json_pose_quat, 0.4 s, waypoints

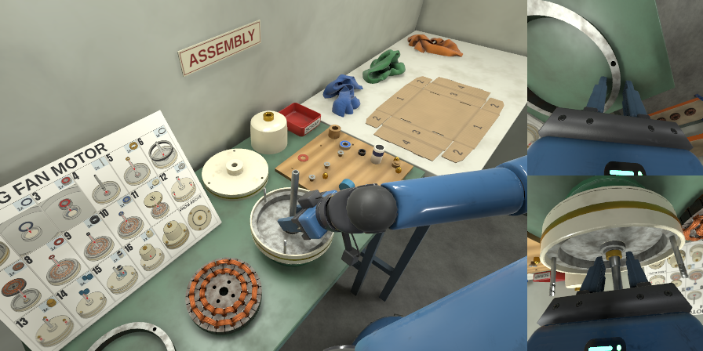R 452 49 77, 69 0 -72, 0 100 0, 39. L 409 516 13, 0 0 -100, -77 64 0, 31. Base. Camera 198 372 618, 51 -49 -71, -72 -70 -3
{"right": {"position": [0.452, 0.049, 0.077], "rotation": [0.373, -0.001, 0.928, 0.002], "gripper": 0.039}, "left": {"position": [0.409, 0.516, 0.013], "rotation": [0.001, -0.426, 0.905, 0.001], "gripper": 0.031}, "base": [0.000, 0.000, 0.000]}

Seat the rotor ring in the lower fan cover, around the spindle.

{"right": {"position": [0.412, 0.046, 0.101], "rotation": [0.375, -0.003, 0.927, -0.002], "gripper": 0.000}, "left": {"position": [0.408, 0.516, 0.013], "rotation": [0.000, -0.423, 0.906, 0.001], "gripper": 0.000}}
